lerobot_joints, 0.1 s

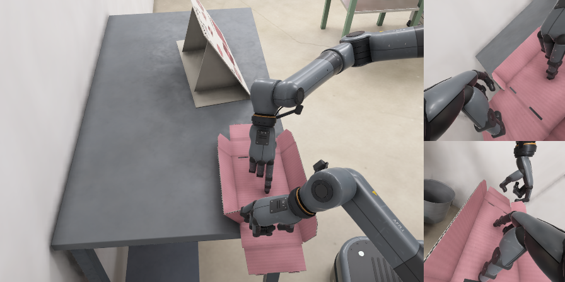R joints 52 38 -51 93 84 -65 -34, 575 -5 14, 1 1 -100, 8 100 1, 70, tips 14 -13 122, 29 104 124, 6 44 73, -13 40 66. L joints 25 51 -33 121 28 -79 52, 572 194 52, 2 0 -100, -100 1 -2, 29, tips 17 -15 108, 27 -78 109, 6 -44 75, -13 -40 67. Torso joints 630. Base. Camera 628 674 845, 9 -68 -72, -99 -10 -3
{"right_j1.pos": 52.4, "right_j2.pos": 38.0, "right_j3.pos": -50.6, "right_j4.pos": 92.6, "right_j5.pos": 84.1, "right_j6.pos": -64.8, "right_j7.pos": -34.1, "right_grip.pos": 73, "right_thumb_x.pos": 14.3, "right_thumb_y.pos": -12.6, "right_thumb_z.pos": 121.7, "right_index_x.pos": 28.9, "right_index_y.pos": 104.3, "right_index_z.pos": 123.8, "right_middle_x.pos": 5.6, "right_middle_y.pos": 43.7, "right_middle_z.pos": 73.4, "right_ring_x.pos": -13.1, "right_ring_y.pos": 40.4, "right_ring_z.pos": 65.7, "left_j1.pos": 24.6, "left_j2.pos": 50.9, "left_j3.pos": -33.4, "left_j4.pos": 120.6, "left_j5.pos": 28.3, "left_j6.pos": -78.9, "left_j7.pos": 51.7, "left_grip.pos": 31, "left_thumb_x.pos": 17.3, "left_thumb_y.pos": -15.0, "left_thumb_z.pos": 107.8, "left_index_x.pos": 26.8, "left_index_y.pos": -77.9, "left_index_z.pos": 109.5, "left_middle_x.pos": 5.6, "left_middle_y.pos": -43.7, "left_middle_z.pos": 74.9, "left_ring_x.pos": -13.1, "left_ring_y.pos": -40.3, "left_ring_z.pos": 66.7, "t1.pos": 629.8, "forward.pos": 0.0, "left.pos": 0.0, "turn_left.pos": 0.0}

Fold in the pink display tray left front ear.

{"right_j1.pos": 51.6, "right_j2.pos": 37.7, "right_j3.pos": -51.3, "right_j4.pos": 91.7, "right_j5.pos": 83.6, "right_j6.pos": -64.2, "right_j7.pos": -34.5, "right_grip.pos": 57, "right_thumb_x.pos": 17.4, "right_thumb_y.pos": -9.5, "right_thumb_z.pos": 123.0, "right_index_x.pos": 28.7, "right_index_y.pos": 101.4, "right_index_z.pos": 124.7, "right_middle_x.pos": 5.6, "right_middle_y.pos": 43.8, "right_middle_z.pos": 72.8, "right_ring_x.pos": -13.2, "right_ring_y.pos": 40.4, "right_ring_z.pos": 65.0, "left_j1.pos": 8.6, "left_j2.pos": 57.2, "left_j3.pos": -29.0, "left_j4.pos": 131.6, "left_j5.pos": 16.8, "left_j6.pos": -69.7, "left_j7.pos": 55.6, "left_grip.pos": 31, "left_thumb_x.pos": 17.3, "left_thumb_y.pos": -15.0, "left_thumb_z.pos": 107.7, "left_index_x.pos": 26.8, "left_index_y.pos": -77.2, "left_index_z.pos": 108.7, "left_middle_x.pos": 5.6, "left_middle_y.pos": -43.9, "left_middle_z.pos": 74.5, "left_ring_x.pos": -13.2, "left_ring_y.pos": -40.4, "left_ring_z.pos": 67.1, "t1.pos": 628.9, "forward.pos": 0.0, "left.pos": 0.0, "turn_left.pos": 0.0}
